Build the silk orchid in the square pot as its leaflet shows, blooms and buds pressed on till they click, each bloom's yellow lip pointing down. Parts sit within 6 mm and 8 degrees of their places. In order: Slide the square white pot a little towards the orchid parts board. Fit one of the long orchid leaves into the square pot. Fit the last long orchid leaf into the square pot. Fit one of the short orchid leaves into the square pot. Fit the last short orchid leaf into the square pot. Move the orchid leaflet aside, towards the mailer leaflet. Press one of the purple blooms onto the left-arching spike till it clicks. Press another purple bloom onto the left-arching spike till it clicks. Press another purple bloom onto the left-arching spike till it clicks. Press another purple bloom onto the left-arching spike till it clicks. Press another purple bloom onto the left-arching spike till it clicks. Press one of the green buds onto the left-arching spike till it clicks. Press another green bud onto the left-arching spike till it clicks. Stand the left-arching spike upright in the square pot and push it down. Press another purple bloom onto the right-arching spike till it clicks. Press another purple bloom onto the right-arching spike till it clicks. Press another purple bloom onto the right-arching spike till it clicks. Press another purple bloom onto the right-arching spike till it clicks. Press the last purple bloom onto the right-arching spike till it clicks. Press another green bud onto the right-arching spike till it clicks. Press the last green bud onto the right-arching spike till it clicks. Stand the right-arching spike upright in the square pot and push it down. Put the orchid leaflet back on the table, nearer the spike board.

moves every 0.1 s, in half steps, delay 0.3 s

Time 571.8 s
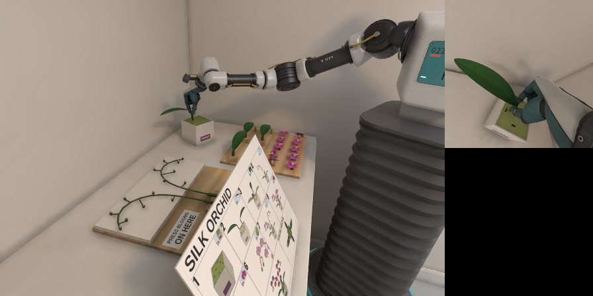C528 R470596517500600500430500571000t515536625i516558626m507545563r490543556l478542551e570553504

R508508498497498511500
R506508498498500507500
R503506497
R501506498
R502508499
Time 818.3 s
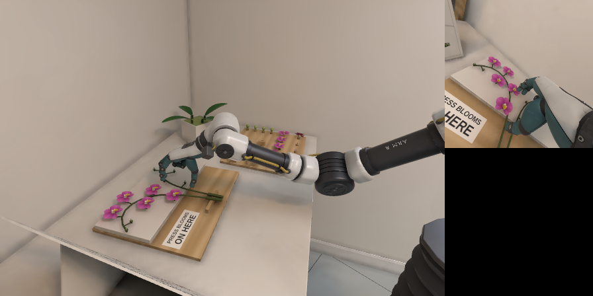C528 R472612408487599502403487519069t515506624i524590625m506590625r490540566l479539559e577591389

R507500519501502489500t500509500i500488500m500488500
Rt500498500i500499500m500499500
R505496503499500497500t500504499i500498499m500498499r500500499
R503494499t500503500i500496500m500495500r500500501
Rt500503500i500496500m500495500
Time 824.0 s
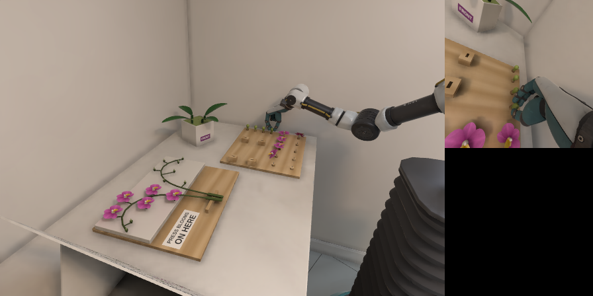C528 R568624540500600500425500566010t515532625i524558626m506557626r490540566l479539559e642589468

Rr500500497l501500497
Ri497488496m499489495r500500497l501501498
Rr500500497l501501498
Rt502518493i497490496m500490495r500500497l500500498
Rt501514495i499491496m501492496r500500497l500500498
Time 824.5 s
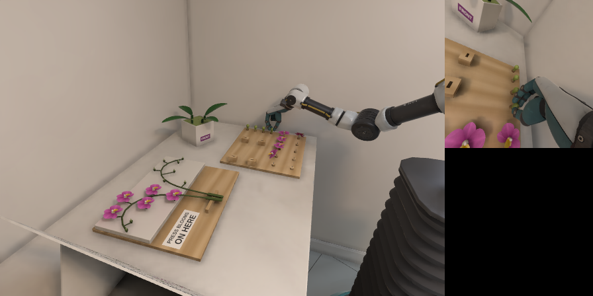C528 R568624540500600500425500566005t515536623i524556625m506556625r490540562l479539556e642589468

Rl500500498
R502492498r500501498l500501498
R502484498i498492497
R497466492500502500500
R489442485500506500500r499501499l500501499
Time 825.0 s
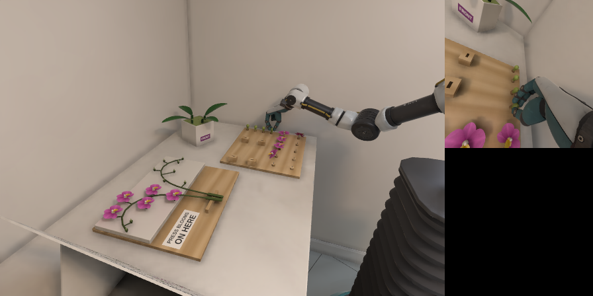C528 R568624540500600500425500566006t515535624i524556625m507556625r491540558l479540552e642589468

R478430469500516500500
R463434454500526500500
R454448441500534500500t502517494r500502499
R450460437502536500500t502519493i497491497m499490495
R452472439502536500500t502521492i497489496m499489495
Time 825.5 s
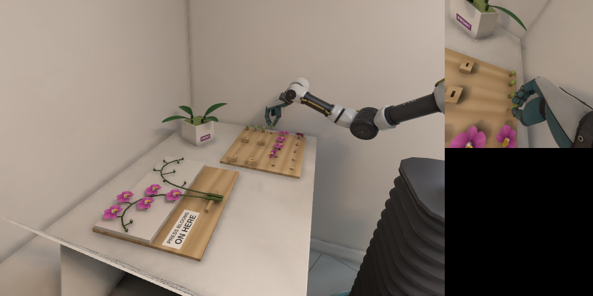C528 R565614536500600500430500571006t515535624i525556625m507556625r490541557l478542551e638588466

R452478439500536500500t502522491m499488494
R454484443500534500500i497488495
R459490449500530500500
R467496458500524498500
R476500468500518500500
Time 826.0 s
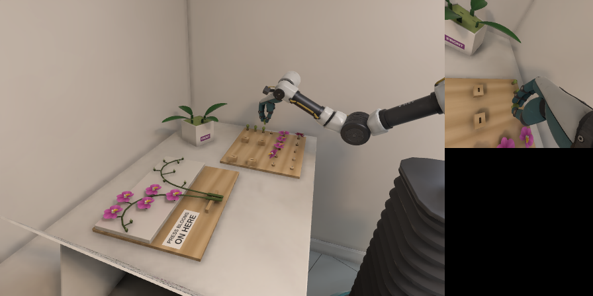C528 R553607522500600500454500589005t516536623i524556625m507556625r490543556l478542551e622587453

R487502479500510500500
hold
hold
hold
hold
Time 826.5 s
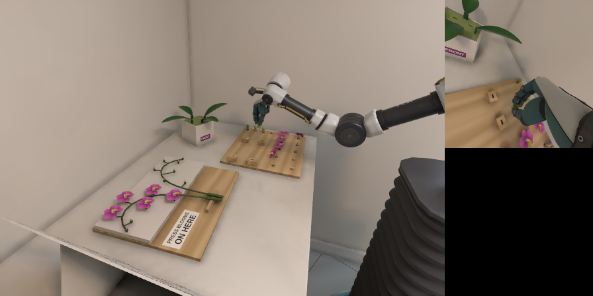C528 R546607514500600500469500595005t516536623i524556625m507556625r490543556l478542551e616586447

hold
B502502506
B506506517
B511511530
B515515542
B518519553
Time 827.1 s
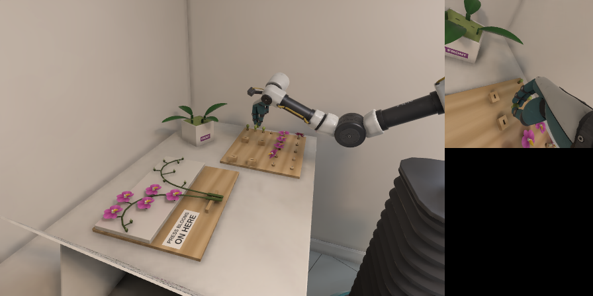C528 R542607511500600500467500594005t516536623i524556625m507556625r490543556l478542551e613586445

B521523562
R502496496502502500500 B524526569
B525527574
B526529578
B527530579
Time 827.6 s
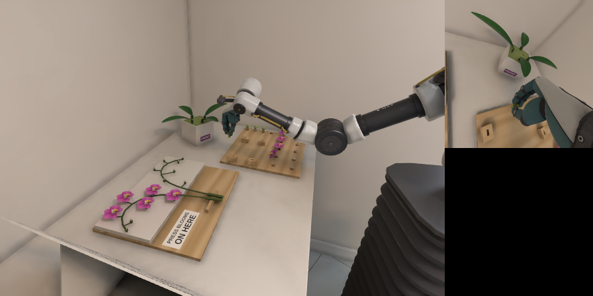C528 R503607477500600500449500586005t516536623i524556625m507556625r490543556l478542551e585585426

R504494499500500500500 B527530579
B526528577
B524526571
B521523564
B518520555
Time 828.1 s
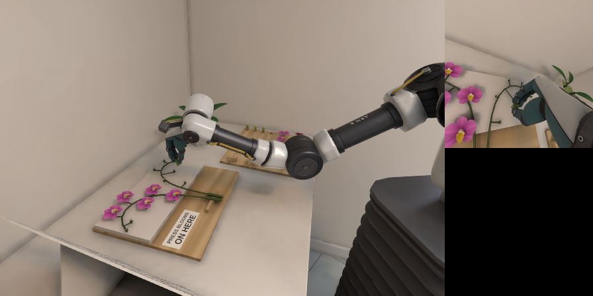C528 R460607415500600501427500569005t516536623i524556625m507556625r490543556l478542551e554586390

B515516544
B512512533
B507507520
B503503508
hold
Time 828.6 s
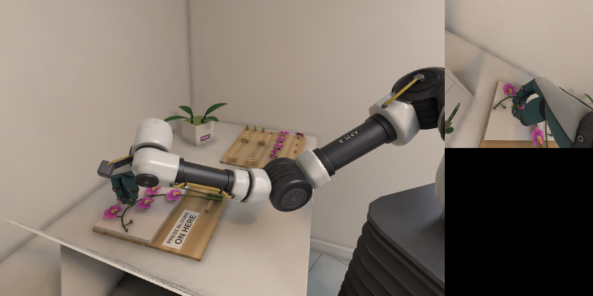C528 R443607370500600501416500554005t516536623i524556625m507556625r490543556l478542551e540586363

hold
hold
hold
R502514501508500503500
R504530508514500508500
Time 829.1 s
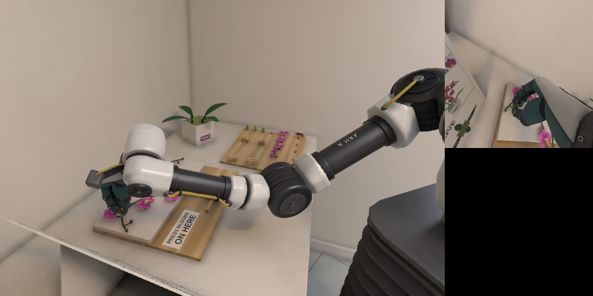C528 R442607367500600501415500553005t516536623i524556625m507556625r490543556l478542551e539586361

R506542509514500508500
R505538506511502506500
R505532504
R504526501503500502500
R503512500
